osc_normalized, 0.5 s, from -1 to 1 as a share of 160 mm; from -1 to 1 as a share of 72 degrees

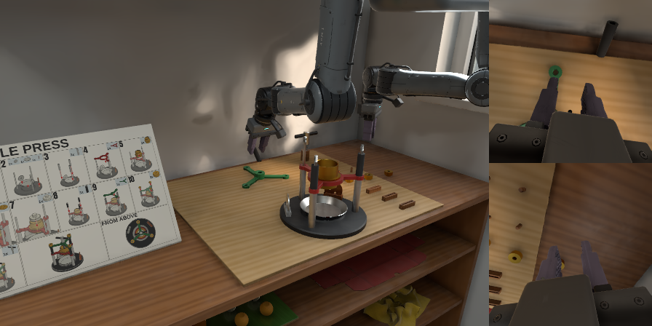R 350 -240 118, 0 0 -100, 46 -89 0, 30. L 514 132 89, 40 -3 -92, -7 -100 0, 34. Base. Camera -520 795 505, 80 -48 -36, -51 -86 -1

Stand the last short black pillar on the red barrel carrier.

[0.000, 0.000, 0.000, 0.000, 0.000, 0.000, 0.36, 0.392, -0.315, -0.098, -0.001, -0.008, 0.001, 0.27, 0.000, 0.000, 0.000]
